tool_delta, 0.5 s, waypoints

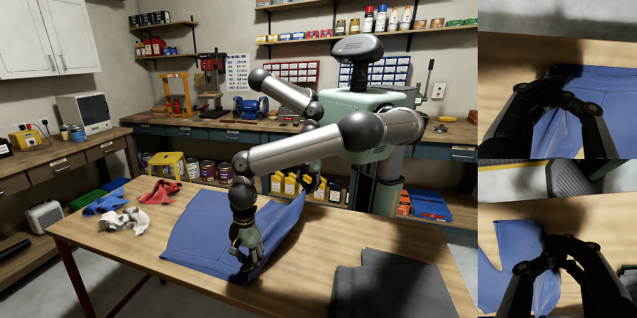R 254 504 897, 0 100 0, 91 0 -41, 0, tips 0 1 140, 23 -3 141, 0 16 148, -23 2 144. L -8 563 571, 0 100 1, -91 0 42, 0, tips 0 1 140, 23 2 141, 0 -15 147, -23 -3 144. Base. Camera 1463, -2 37 93, 100 5 0

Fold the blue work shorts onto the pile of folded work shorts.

R499466451497500500500t500515491i500500500m500479492r500493497 L501511478502499499500t500485490i500501499m500518493r500507497 B500500500
